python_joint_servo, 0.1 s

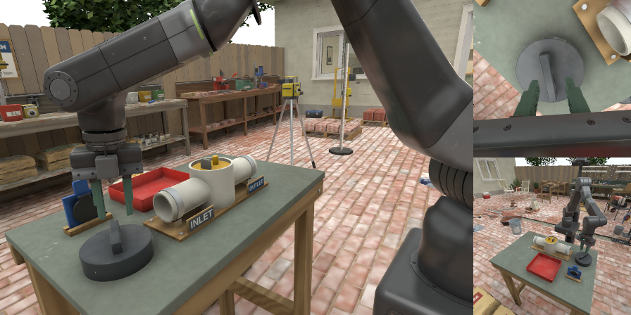R joints -42 47 63 1 67 69, 562 363 100, 3 4 -100, -46 -89 -5, 36. Torso joints 446. Base. Camera 71 542 332, 66 -69 -29, -73 -68 -5
arm.servo_j([-0.727, 0.825, 1.094, 0.012, 1.172, 1.198])
arm.gripper.move(0.036)
torso.move(0.446)
base.move(0.000, 0.000, 0.000)

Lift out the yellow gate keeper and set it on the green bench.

arm.servo_j([-0.665, 0.700, 1.235, 0.053, 1.024, 1.400])
arm.gripper.move(0.033)
